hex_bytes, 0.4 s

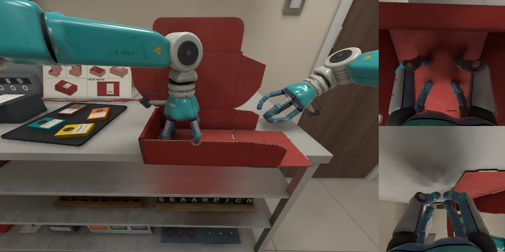R 250 214 415, -73 69 4, -52 -52 -68, 12, tips 0 -13 123, 13 0 123, 0 13 123, -35 0 123. L -18 240 325, 0 100 0, -70 0 71, 60, tips 0 37 123, 37 0 123, 0 -36 123, -36 0 123. Base. Head 0 32. Camera 1055, 0 52 85, 100 0 0

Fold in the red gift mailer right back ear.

76678383B7307C0796E818008008008008008008008008008B78008018008008008008008008408008008008008008008007F08047F38007FC800800800800800
